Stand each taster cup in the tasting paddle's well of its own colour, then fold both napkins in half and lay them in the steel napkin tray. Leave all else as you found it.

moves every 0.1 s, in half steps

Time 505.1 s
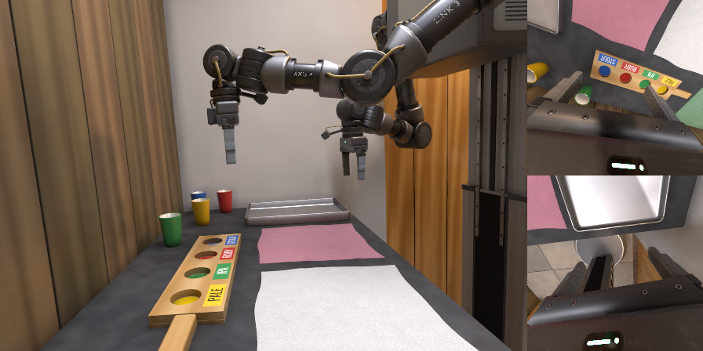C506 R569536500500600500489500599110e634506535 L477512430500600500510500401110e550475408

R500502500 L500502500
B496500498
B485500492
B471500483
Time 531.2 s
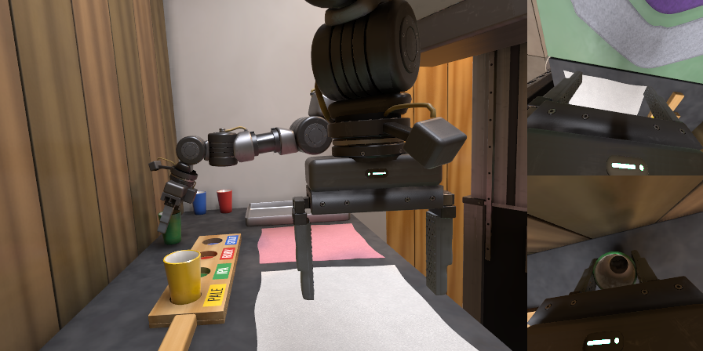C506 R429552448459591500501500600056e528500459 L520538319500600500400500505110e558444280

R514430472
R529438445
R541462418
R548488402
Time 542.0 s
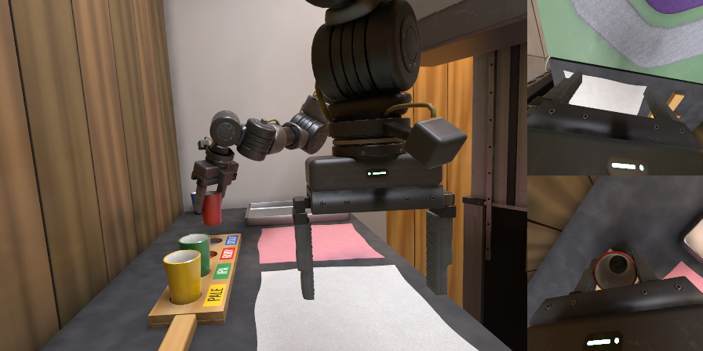C506 R458543447468591526562500578056e529499481 L520538319500600500400500505110e558444280

R500502386498468500500
R500502386498470500500
R501502390500472500500
R500502406500474502500
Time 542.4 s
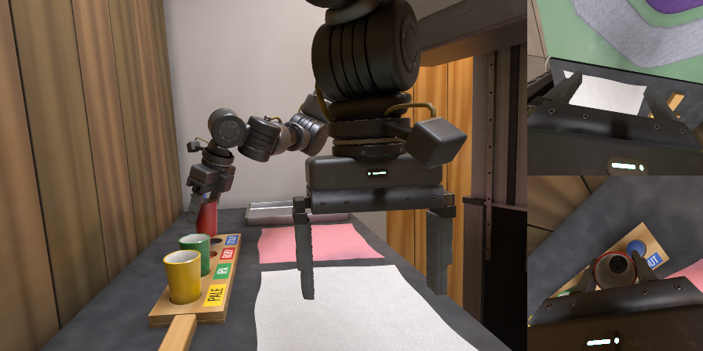C506 R458543421463591517542500591056e527499467 L520538319500600500400500505110e558444280

R501502443
R502502478498494500500
hold
R502502502
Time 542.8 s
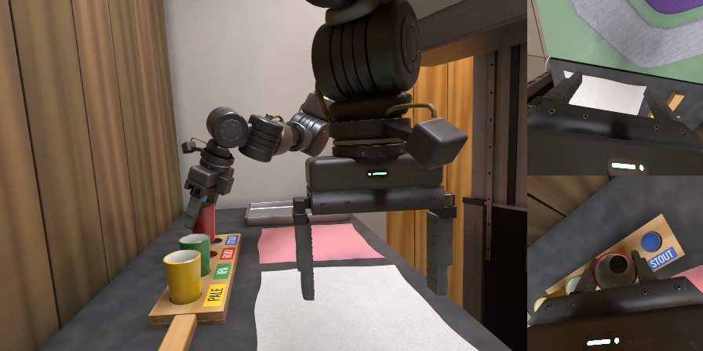C506 R458543414462591514535500594056e527500463 L520538319500600500400500505110e558444280

hold
hold
hold
R500522502
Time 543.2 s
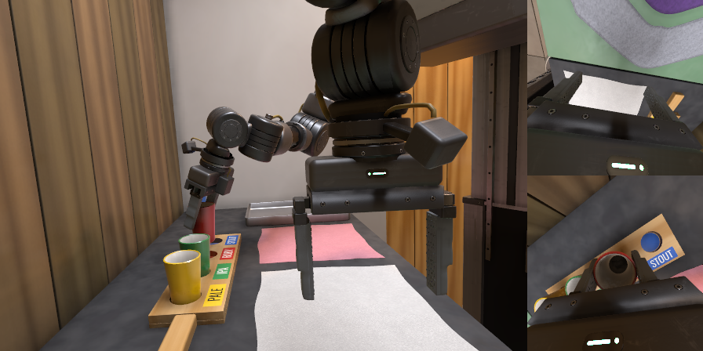C506 R458543414462591514535500594056e527500463 L520538319500600500400500505110e558444280

R499542504
R499550504
R498540502
R500530500
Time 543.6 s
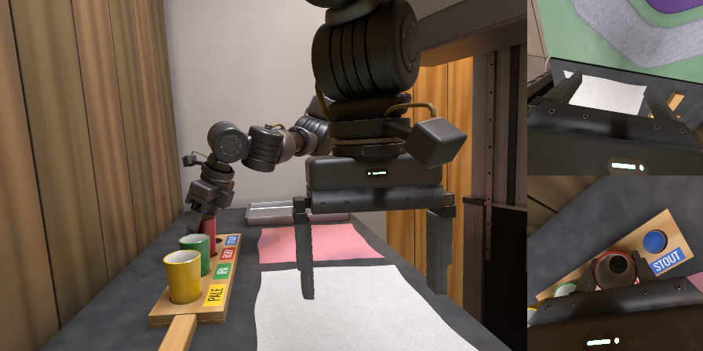C506 R458551415462591514535500594056e532502459 L520538319500600500400500505110e558444280

R500520500
hold
R502504500
hold
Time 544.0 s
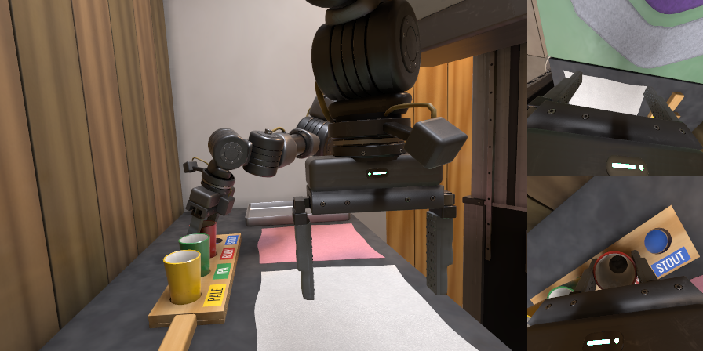C506 R458554414462591514535500594056e533502459 L520538319500600500400500505110e558444280

R500502500
hold
R500502500500500500513
hold
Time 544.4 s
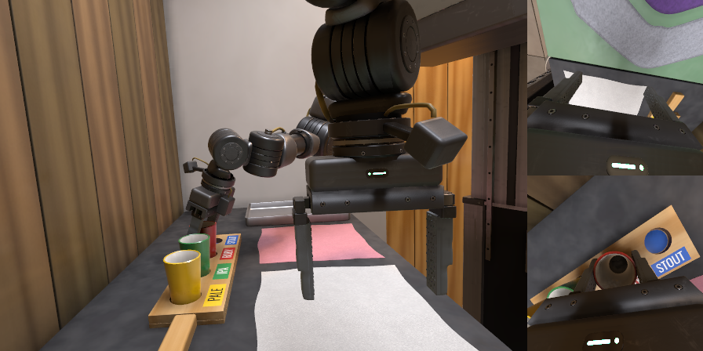C506 R458554414462591514535500594064e533502458 L520538319500600500400500505110e558444280

hold
hold
R502488500
R504462499
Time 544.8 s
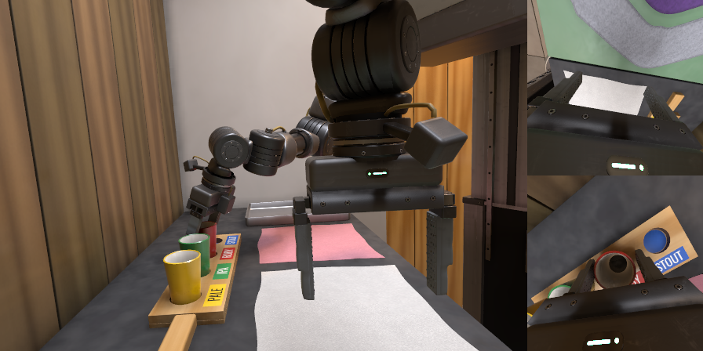C506 R458552415462591514535500594069e533502459 L520538319500600500400500505110e558444280

R503436507
R500422522502504502500
R496434550502508502500
R486464581504514503500
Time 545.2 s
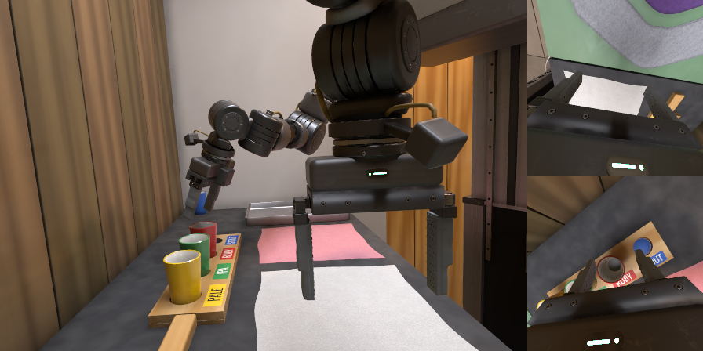C506 R458538421461591516538500592069e525498468 L520538319500600500400500505110e558444280

R481494604504518503500
R477504614504520503500
R478504612503518505500
R478504610505518505500
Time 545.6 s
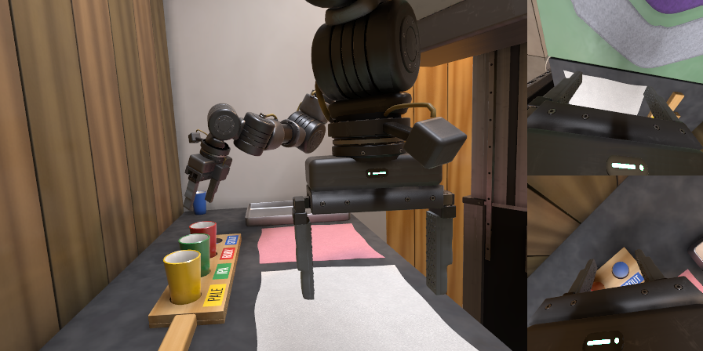C506 R453538443461589523550499587069e527498480 L520538319500600500400500505110e558444280

R478506612505518505500
R476504609505518505500
R478504610505518505500
R478504610505518505500
